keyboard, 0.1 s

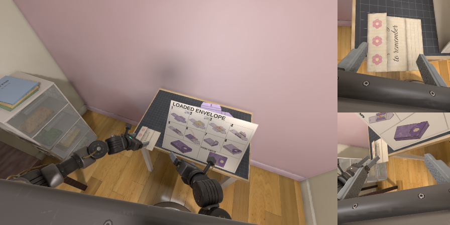R 61 656 231, -29 64 71, 79 58 -20, 110. L -166 790 404, 40 75 53, 83 -5 -55, 93. Base. Camera 833, 0 80 60, 100 0 0

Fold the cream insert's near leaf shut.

L> d4 s5 e3 l1 z7
